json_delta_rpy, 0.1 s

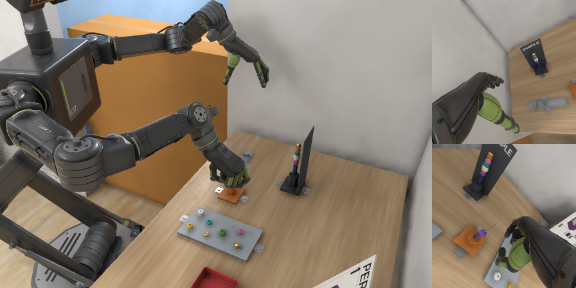R 578 -175 865, -7 -2 -100, 97 -22 -6, 14, tips 17 26 106, 17 67 108, 7 44 70, -10 41 61, -22 40 55. L 597 107 1046, 0 0 -100, -100 0 0, 96, tips 15 12 123, 21 -106 124, 4 -106 125, -13 -107 122, -28 -104 102. Base. Camera 660 -936 1515, -12 82 -56, 99 14 -1

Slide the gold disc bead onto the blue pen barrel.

{"right": {"position": {"x": -5.6, "y": -15.0, "z": -3.8}, "rotation": {"roll": 0.3, "pitch": -0.5, "yaw": -5.2}, "grip": 0.13, "ring": {"ring_x": 0.1, "ring_y": 0.3, "ring_z": 1.1}, "little": {"little_x": 0.1, "little_y": 0.4, "little_z": 1.1}}}
